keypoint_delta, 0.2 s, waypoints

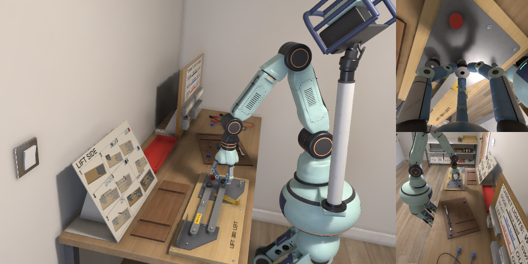R 175 720 1263, 0 100 0, 99 0 -14, 23, tips 0 -19 146, 17 10 146, -17 10 146. Base. Camera 784, 3 38 93, 100 -9 0

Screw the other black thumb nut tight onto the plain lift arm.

R500505500515500498485500502t500511495i484492492m515493493 B500500500
